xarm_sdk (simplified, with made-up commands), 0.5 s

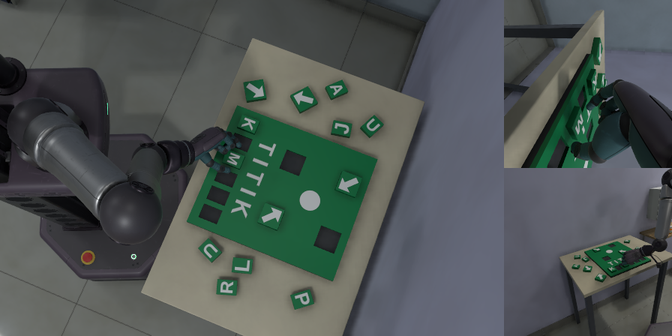R 434 7 37, 68 -30 -67, 40 91 0, 37, tips 15 11 125, 15 81 126, 7 44 65, -10 41 58, -22 40 52. Base. Camera 479 -350 1395, 0 23 -97, 100 -2 0
arm.set_servo_cartesian([433.7, 6.6, 37.0, 179.7, 47.7, 155.9])
arm.set_gripper_position(326)
arm.move_thumb(14.8, 10.7, 124.6)
arm.move_index(15.3, 81.1, 125.8)
arm.move_middle(6.7, 43.9, 65.4)
arm.move_ring(-9.9, 40.7, 57.8)
arm.move_little(-21.7, 40.2, 52.2)
base.move(0.0, 0.0, 0.0)

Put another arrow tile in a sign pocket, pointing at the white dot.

arm.set_servo_cartesian([456.3, 76.5, 61.7, 180.1, 46.9, 169.2])
arm.set_gripper_position(413)
arm.move_thumb(14.8, 4.7, 124.6)
arm.move_index(15.3, 89.3, 125.8)
arm.move_middle(5.7, 43.6, 74.2)
arm.move_ring(-9.8, 40.4, 63.9)
arm.move_little(-21.3, 39.2, 57.5)
base.move(-0.2, -0.1, 0.0)
